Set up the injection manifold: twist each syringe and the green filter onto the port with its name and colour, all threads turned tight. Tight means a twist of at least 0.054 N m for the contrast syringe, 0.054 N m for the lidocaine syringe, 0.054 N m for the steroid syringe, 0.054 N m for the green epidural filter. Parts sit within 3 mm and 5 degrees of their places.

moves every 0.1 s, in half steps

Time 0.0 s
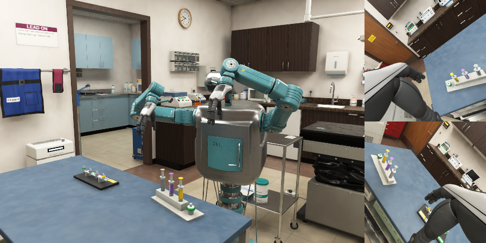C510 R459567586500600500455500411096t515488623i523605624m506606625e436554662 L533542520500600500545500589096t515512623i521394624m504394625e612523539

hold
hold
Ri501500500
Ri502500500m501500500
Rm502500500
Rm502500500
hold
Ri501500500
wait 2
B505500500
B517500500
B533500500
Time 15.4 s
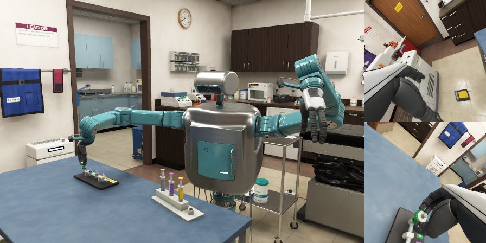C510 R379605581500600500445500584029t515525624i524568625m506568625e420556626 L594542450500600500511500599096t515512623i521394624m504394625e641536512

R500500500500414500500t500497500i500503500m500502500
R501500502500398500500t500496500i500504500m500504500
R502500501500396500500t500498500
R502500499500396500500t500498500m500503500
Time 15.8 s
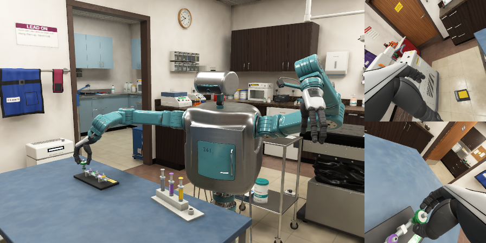C510 R379605581500600500403500526035t515522624i524572626m506572625e422558643 L594542450500600500511500599096t515512623i521394624m504394625e641536512

R500500500500396500500i500501500
R499500502500396500500i500501500
R499500502499398498500
R501500502499398498500e524516547
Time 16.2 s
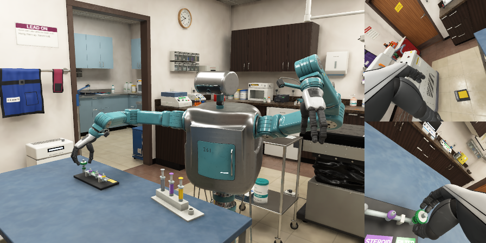C510 R379605581500600501412500452037t515521624i524573626m506573625e427561659 L594542451500600500511500599096t515512623i521394624m504394625e641536512

R498500501499400498500
R498500501500404500500
R498500501498404501500
R499500502498404501500
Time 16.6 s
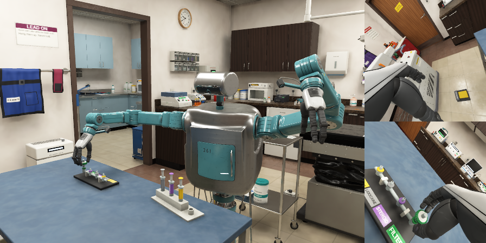C510 R379605581500600500464500407037t515521624i524573626m506573625e429562662 L594542451500600500511500599096t515512623i521394624m504394625e641537512

R498500501500402500500
R499502498502398499500e469480430
R499500498500396500500
R499498498498408501500e471476404
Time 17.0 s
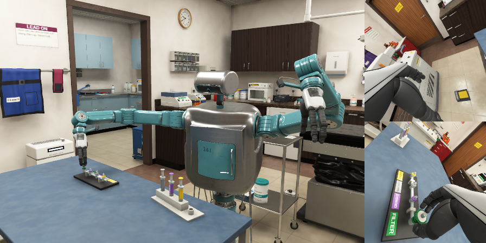C510 R379605581500600500535500406037t515521624i524573626m506573625e423559649 L594542451500600500511500599096t515512623i521394624m504394625e642536513

R501502498500428500500
R499496498500456500500
R501500502500482500500
hold
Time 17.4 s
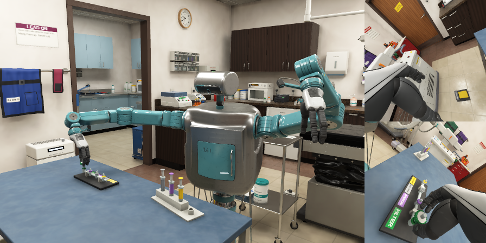C510 R379605581500600499559499419037t515521624i524573626m506573625e421557636 L594542450500600500511500599096t515512623i521394624m504394625e641537512

hold
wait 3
R499500502
hold
hold
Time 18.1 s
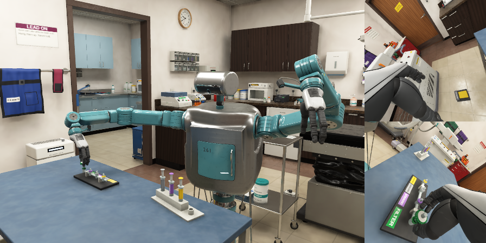C510 R379605581500600500559500419037t515521624i524573626m506573625e421557636 L594542450500600500511500599096t515512623i521394624m504394625e641537512

Ri500499500m500499500
Rt500505500i500494500m500495500
hold
Ri500494500m500495500
Rt500504500i500494500m500494500
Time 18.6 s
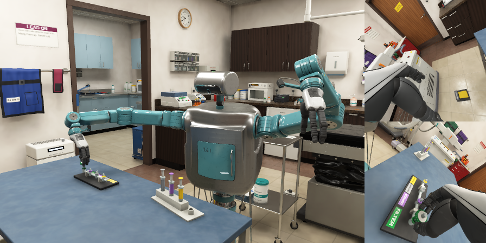C510 R379605581500600500559500419027t515525624i524567626m506568626e421557636 L594542450500600500511500599096t515512623i521394624m504394625e641537512

Rt500503500i500499499m500499499
Rt500501500i499497499m500498499
Rt500506498i499496498m500497498
Rt501510497i499493498m500494498
R500500500500510500500t501511497i499492498m500493498
R500500500500530500500
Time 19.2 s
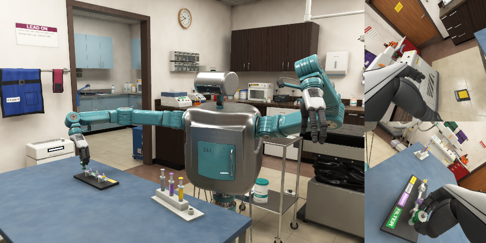C510 R379605581500600500557500417025t515527624i524566625m507567625e421557637 L594542450500600500511500599096t515512623i521394624m504394625e641537512

R500500500500560500500
R499502502500590500500
R499502502500604500500
R501500502500602500500
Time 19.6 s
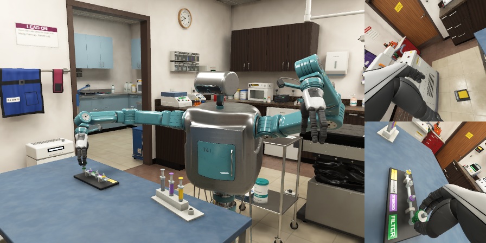C510 R379605581500600501503501400025t515527624i524566625m507567625e425560655 L594542450500600500511500599096t515512623i521394624m504394625e641537512

R501502502500598500500
R501502502498596501500
R501500502498596501500
R501502502500598500500
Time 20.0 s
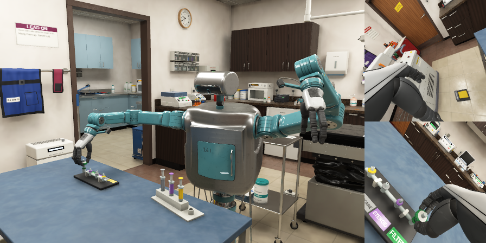C510 R379605581500600500438500422025t515527624i524566625m507567625e429562663 L594542450500600500511500599096t515512623i521394624m504394625e641537512

R501502502500602500500
R501502502500606500500
R500502500502610499500
R500502500502614499500e467480416
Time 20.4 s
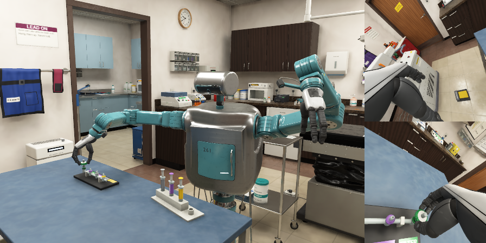C510 R379606581501600499401501485025t515527624i524566625m507567625e425561655 L594542450500600500511500599096t515512623i521394624m504394625e641537512

R501502502502614501500
R501500502502600501500e478478411
R500502500502582501500
R501500502502570499500
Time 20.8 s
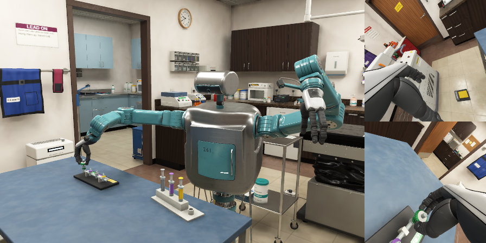C510 R379606581500600499416500554025t515526624i524566625m507567625e421557638 L594542450500600500511500599096t515512623i521394624m504394625e641537512

R501500502502566499500
R501500502500566500500
R501500502500564500500e500490444
R502500501500546500500t505511498i499495499
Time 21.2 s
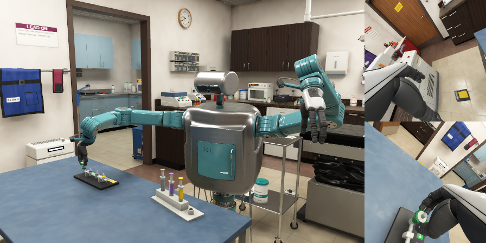C510 R379606581500600500450500587025t511526624i524565625m507566625e420555626 L594542450500600500511500599096t515512623i521394624m504394625e642536513

R500500500
R499500498500506500500t508512498m499496499
hold
hold
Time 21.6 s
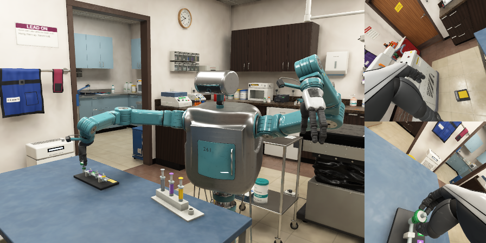C510 R379606581500600500459500591024t511527624i525566625m506566625e421555623 L594542450500600500511500599096t515512623i521394624m504394625e642536513

R498500501500498500500t508510498
Rt504504499i499497499m500498499
Rt500499500i500501500m501500500
R498500501500500500500t500499500m500501500
R499498498500498500500t500499500i500502500m500502500
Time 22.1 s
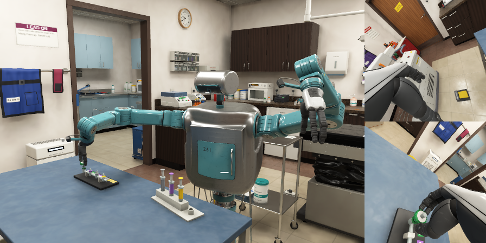C510 R379606581500600500458500591027t510525624i525567625m506566625e421555624 L594542450500600500511500599096t515512623i521394624m504394625e642536513

R499494498t501498500i500503500m500503500
R500478500t501496500i500504500m500505500
R500460500t502494500i500507500m500507500e502472499
R505436496500496500500t503496500i499505500e508444498 Le498502499
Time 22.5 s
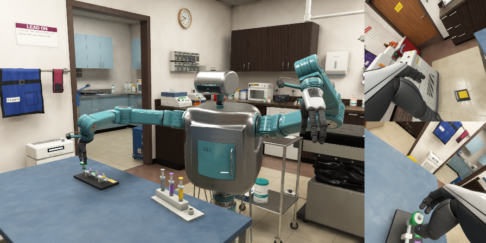C510 R379601581500600500457500590035t511521624i525571625m506571625e421552624 L594542450500600500511500599096t515512623i521394624m504394625e642536512

R516420489500492500500e513428496
R543428470500482500500e515432495
R569450452500470500500t502500501e513452494
R588474438502460499500e510470491
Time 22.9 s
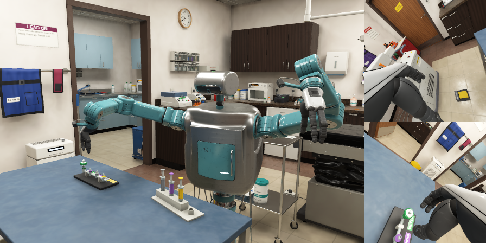C510 R388587575499600499445500584041t514519624i524574625m506575625e423539623 L594542451500600500511500599096t515512623i521394624m504394625e641536513

R597490432502456499500e509478481
R602496428499454498500e510480470
R602496428499454498500e512480463
R602496428499454498500e515478454
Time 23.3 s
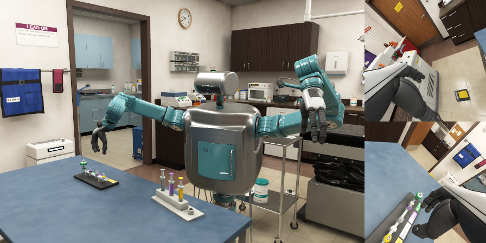C510 R409586561499600500421499561041t515519625i524574625m506575625e426535617 L594542450500600500511500599096t515512623i521394624m504394625e641537512

R602498428499454498500e520474448
R602498428499454498500e530462445
R602498428500454500500e535462442
R602496428500454500500e536472439
